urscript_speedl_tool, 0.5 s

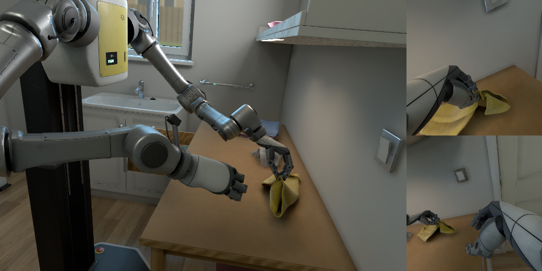R 75 323 593, 28 64 71, 93 1 -37, 43, tips 14 21 134, 25 80 135, 7 80 135, -12 81 131. L 292 426 851, 11 97 -24, -99 12 7, 0, tips 19 -53 132, 25 -71 135, 6 -69 135, -12 -66 131. Base. Camera 1363, 3 33 94, 100 -8 0

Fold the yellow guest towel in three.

speedl(in_tool([0.001, -0.001, 0.000, 0.00, 0.00, 0.00]), a=5) # right
rq_move(150) # right
set_thumb([0.000, 0.000, 0.000]) # right
set_index([0.000, 0.000, 0.000]) # right
set_middle([0.000, 0.000, 0.000]) # right
set_ring([0.000, 0.000, 0.000]) # right
speedl(in_tool([-0.047, 0.035, -0.120, 0.03, 0.25, 0.01]), a=5) # left
rq_move(255) # left
set_thumb([0.000, 0.000, 0.000]) # left
set_index([0.000, 0.000, 0.000]) # left
set_middle([0.000, 0.000, 0.000]) # left
set_ring([0.000, 0.000, 0.000]) # left
set_base([0.000, 0.000, 0.000])
